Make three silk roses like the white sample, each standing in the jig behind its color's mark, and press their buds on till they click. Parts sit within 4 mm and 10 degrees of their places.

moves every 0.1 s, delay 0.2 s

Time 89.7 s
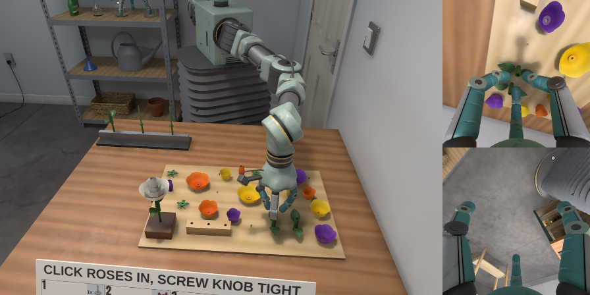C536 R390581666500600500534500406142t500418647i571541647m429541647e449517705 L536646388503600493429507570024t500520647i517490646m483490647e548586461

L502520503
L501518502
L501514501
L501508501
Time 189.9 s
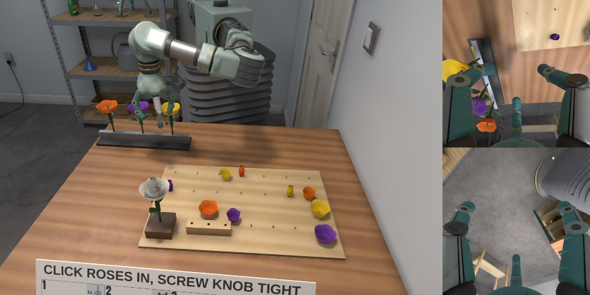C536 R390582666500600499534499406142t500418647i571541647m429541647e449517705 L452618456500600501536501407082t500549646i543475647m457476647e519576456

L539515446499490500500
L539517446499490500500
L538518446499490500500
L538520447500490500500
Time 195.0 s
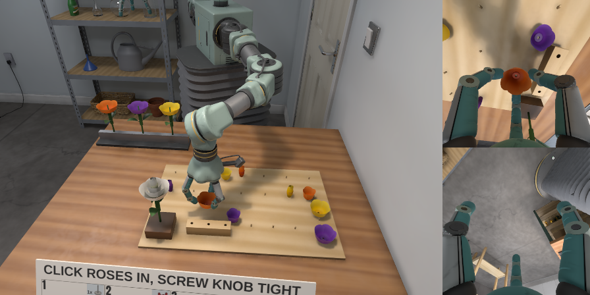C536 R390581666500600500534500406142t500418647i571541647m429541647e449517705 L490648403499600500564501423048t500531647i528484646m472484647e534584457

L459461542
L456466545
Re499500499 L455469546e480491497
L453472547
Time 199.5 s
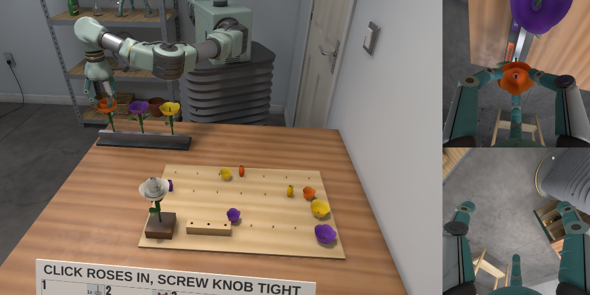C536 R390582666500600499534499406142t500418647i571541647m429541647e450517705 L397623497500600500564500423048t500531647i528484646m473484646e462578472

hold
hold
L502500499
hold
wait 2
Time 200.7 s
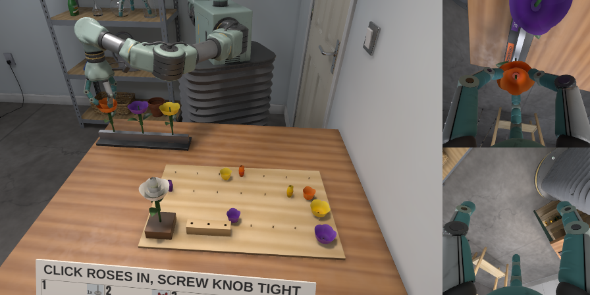C536 R390582666500600499534499406142t500418647i571541647m429541647e449517705 L397623497500600500564500423048t500532646i528484646m472484646e462578472

Lt500505500i504498500m496498500
Lt500507500i506496500m494497500
Lt500505500i506497500m494497500
Li506497500m493497500
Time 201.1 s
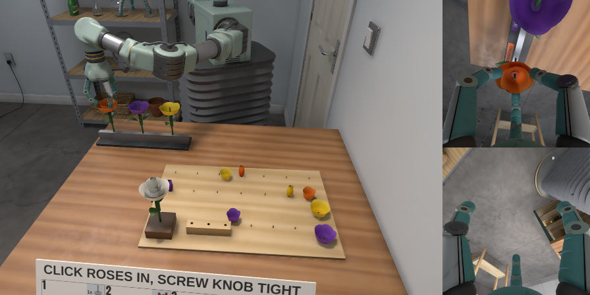C536 R390582666500600499534499406142t500418647i571541647m429541647e449517705 L397623497500600500564500423054t500535647i531482646m471482646e462578472

Li501500500m498499500
L502497500
L503488499
L507479497500499500500
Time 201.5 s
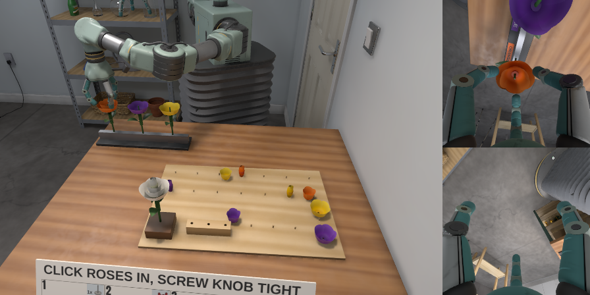C536 R390582666500600499534499406142t500418647i571541647m429541647e449517705 L397623497500600500564500423066t500540647i536479646m464479646e462578472

L522473488500497500500i499500500
L538473479500495500500
L554479470500493500500
L562485466500491501500
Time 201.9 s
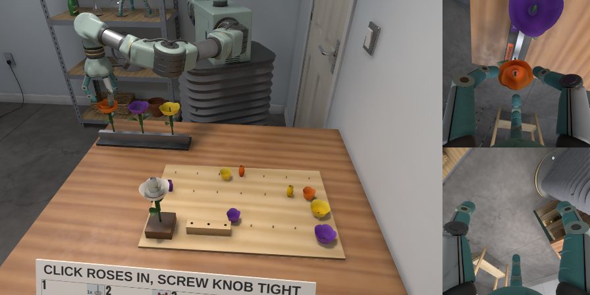C536 R390582666500600499534499406142t500418647i571541647m429541647e450517705 L399619496500600500565500424065t500540647i535480646m465480646e464575472

L565491464500490500500
L566494464500489500500
L565497464500489500500
L565499464500488500500
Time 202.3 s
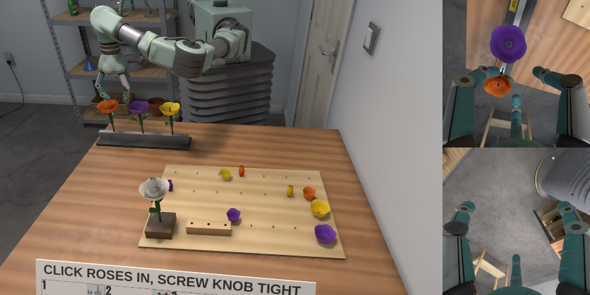C536 R390582666500600499534499406142t500418647i571541647m429541647e450517705 L417613486499600500571500430065t500540647i535480646m465480646e481574462

L565501464500487500500
L566501464500487500500
L565502464500486500500
L565503464500486500500
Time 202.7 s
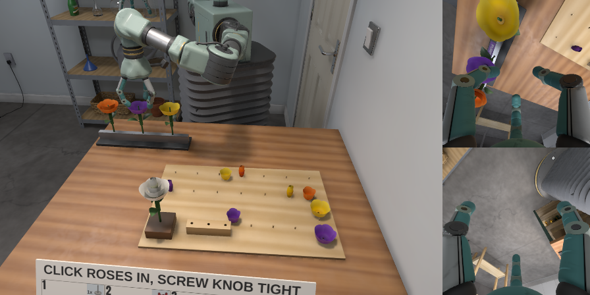C536 R390582666500600499534499406142t500418647i571541647m429541647e449517705 L438613474499600499580501440065t500540647i535480646m465480646e503575456

L565505465500486500500
L565505465500485500500
L565506465500485500500
L565506464500484501500
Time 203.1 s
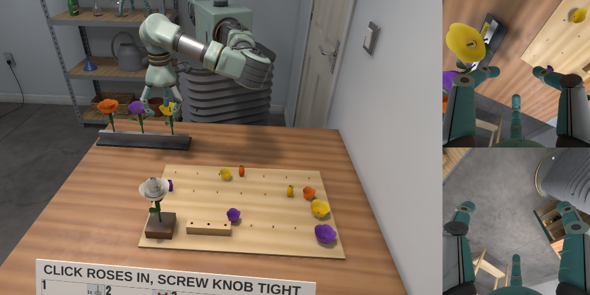C536 R390581666500600499534499406142t500418647i571541647m429541647e449517705 L458614463498600499588501453065t500540647i535480646m465480646e526578456

L565507464500485501500
L565508465500485500500
L565508465500485500500
L565509465500484500500
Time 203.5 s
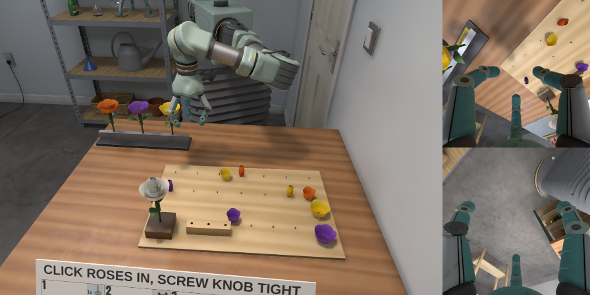C536 R390581666500600499534499406142t500418647i571541647m429541647e449517705 L479616451497600499595503468065t500540647i535480646m465480646e546581461

L565509465500484501500
L564510465500484501500
L564511465500485500500
L564512465500485500500
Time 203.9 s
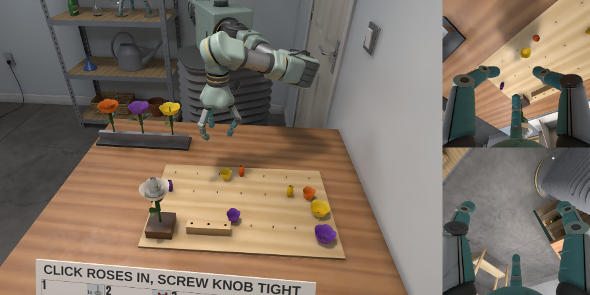C536 R390581666500600500534500406142t500418647i571541647m429541647e449517705 L500620440497600499599503485065t500540647i535480646m465480646e562583468

L564512465500486500500
L564513466499486500500e518505515
L564514466499487500500
L564515466499487500500
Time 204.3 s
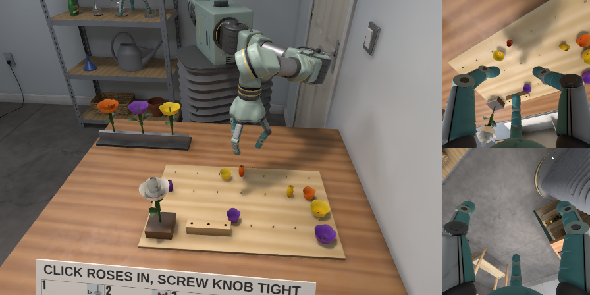C536 R390581666500600500534500406142t500418647i571541647m429541647e449517705 L520624428496600500600504502065t500540647i535480646m465480646e572583475

L564517466500487500500
L563519466500488500500
L562521466500489500500
L560523467500490500500
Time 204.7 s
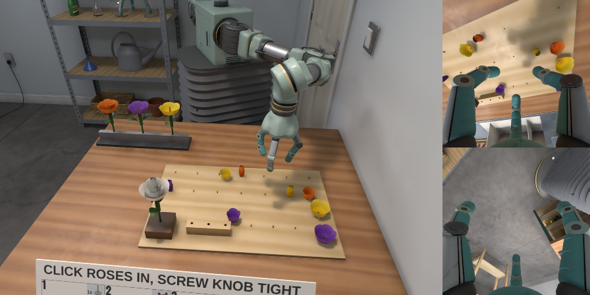C536 R390581666500600500534500406142t500418647i571541647m429541647e449517705 L541629417496600499599505516065t500540647i535480646m465480646e575585478

L557527469499491500500e482508485
L551530472499492500500
L539530479499494500500
L525526487499495500500
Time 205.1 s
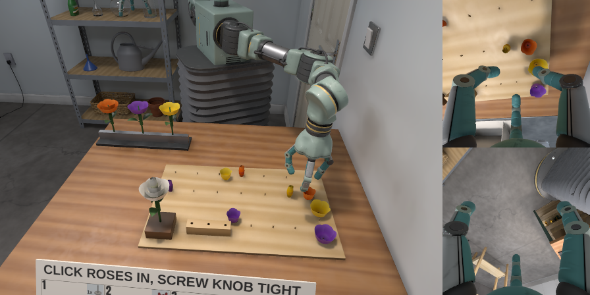C536 R390581666500600500534500406142t500418647i571541647m429541647e449517705 L560637406495600500596505528065t500540647i535480646m465480646e572585475

L512517494
hold
hold
hold
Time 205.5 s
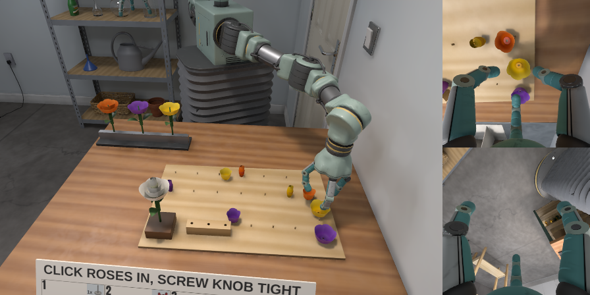C536 R390581665500600500534500406142t500418647i571541647m429541647e449517705 L571646400494600499594506534065t500540647i535480646m465480646e566588471

hold
hold
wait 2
L500498502
hold
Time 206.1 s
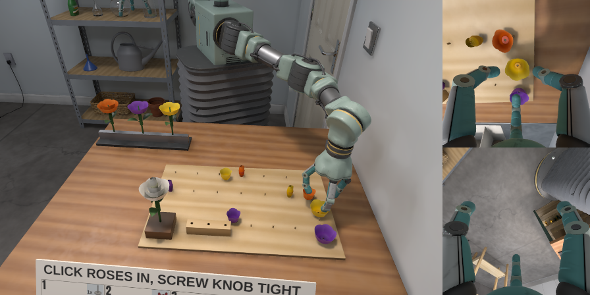C536 R390581666500600500534500406142t500418647i571541647m429541647e449517705 L571647400495600498594505534065t500540647i535480646m465480646e566589471

L500498502
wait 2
L501505502
L501512503
L501520504
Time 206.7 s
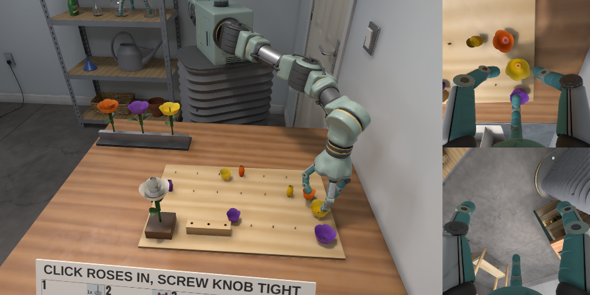C536 R390581666500600500534500406142t500418647i571541647m429541647e449517705 L571647400495600498594505534065t500540647i535480646m465480646e566589471

L501522503
L501520502
L500515501
L500509501
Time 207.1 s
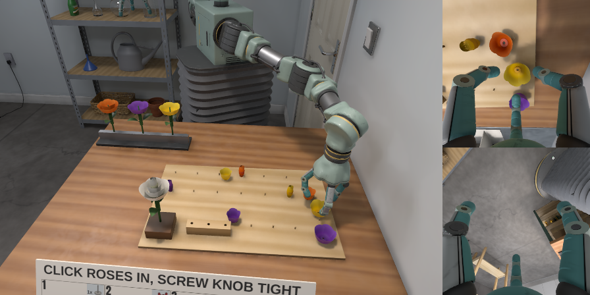C536 R390581666500600500534500406142t500418647i571541647m429541647e449517705 L571652401495600498594505534065t500540647i535480646m465480646e567592472

hold
hold
hold
Lt500496500i497502500m503502500
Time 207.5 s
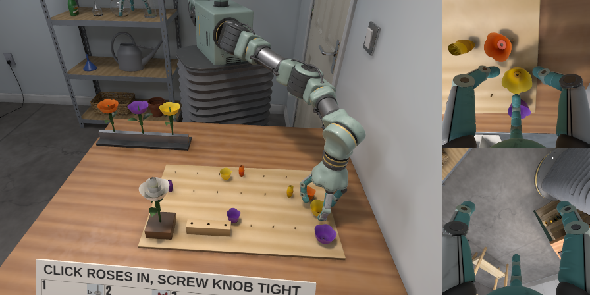C536 R390581666500600500534500406142t500418647i571541647m429541647e449517705 L571657401495600498594505534065t500540647i535480646m465480646e566594472

Lt500495500i496502500
Lt500495500i496502500m504502500
Lt500495500i496502500m504502500
Lt500495500i496503500
Lt500495500i496503500m503502500
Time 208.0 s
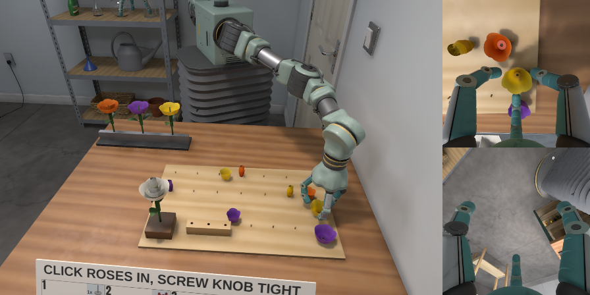C536 R390581666500600500534500406142t500418647i571541647m429541647e449517705 L571657401495600498594505534056t500535647i531482646m468481646e566594472

Lt500495500i496502500m503502500
Lt500499500i500501500m499500500
Lt500497499i496503499m504502499
hold
L501497501t500496498i495503498m505503499
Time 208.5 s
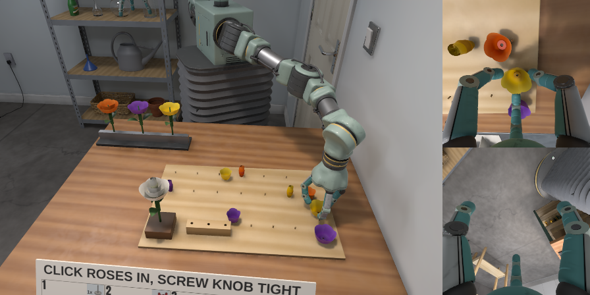C536 R390581666500600500534500406142t500418647i571541647m429541647e449517705 L571657401495600498594505534050t500531647i529483647m470482646e566594472

L500489502t500496499
L499478503500501500500
L491464508500502500500i496503499e513487508
L483455515500504500500e520485513
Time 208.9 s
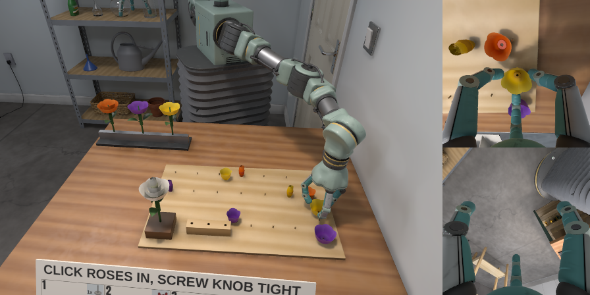C536 R390581666500600500534500406142t500418647i571541647m429541647e449517705 L571655401495600498594506534049t500531646i528484646m471483646e566593472

L471452524500505500500e526485518
L463454530500506500500e525485518
L456459535500507500500e521490516
L452464538501508500500
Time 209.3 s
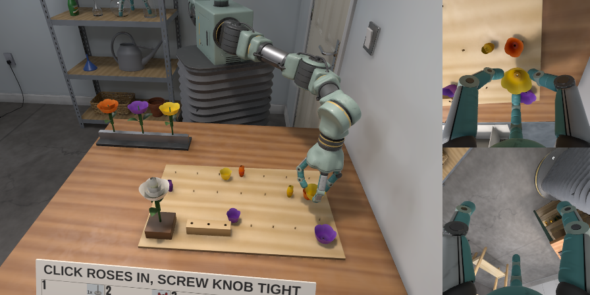C536 R390581666500600500534500406142t500418647i571541647m429541647e449517705 L565642405495600498595505530049t500531647i528484646m471483646e572589475

L450469539501509500500
L448472540501509500500
L447474541501509501500
L446476542501510501500
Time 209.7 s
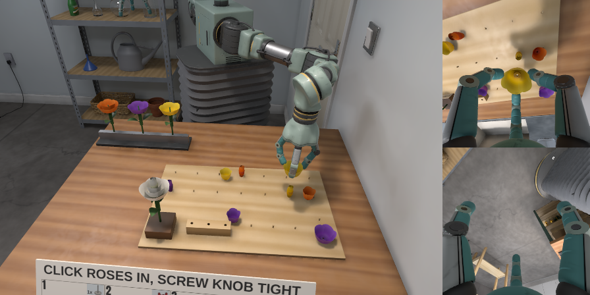C536 R390581666500600500534500406142t500418647i571541647m429541647e449516705 L549631416496600499598505522049t500531647i528484646m471483646e578586481

L446478542501510501500e496498496
L446480542501511500500e491500492
L446482542500511500500
L445483542500511500500
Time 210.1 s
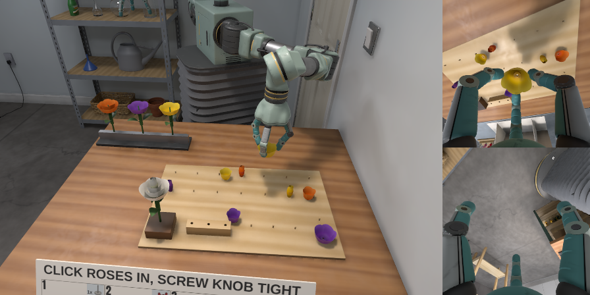C536 R390582666500600500534500406142t500418647i571541647m429541647e449516705 L534624428495600499599505513049t500531647i528484646m471483646e579584481

L446484542500511501500
Re500500499 L445484542501511501500e476493481
L446485542501510501500
L446487542501510500500
